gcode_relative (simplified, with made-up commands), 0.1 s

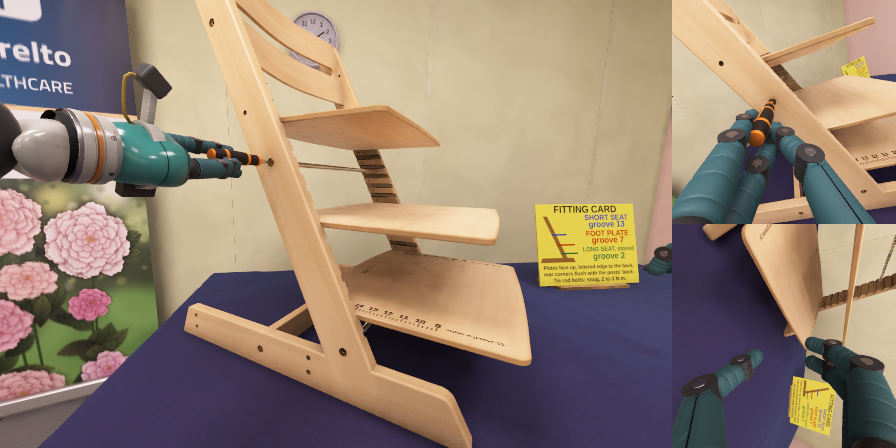R 492 -389 239, 83 25 -49, 47 15 87, 46, tips 0 -32 145, 12 31 147, -12 31 146. L 584 139 383, 89 -46 -4, -44 -82 -37, 0, tips 0 -10 148, 12 -38 158, -12 -11 156. Base. Head 0 9. Camera 200 1 362, 99 0 -15, 0 -100 0

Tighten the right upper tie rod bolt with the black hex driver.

T2 G91 G1 X0.1 Y0.2 Z-0.5 A0.9 B-0.6 C-0.1 S0.0
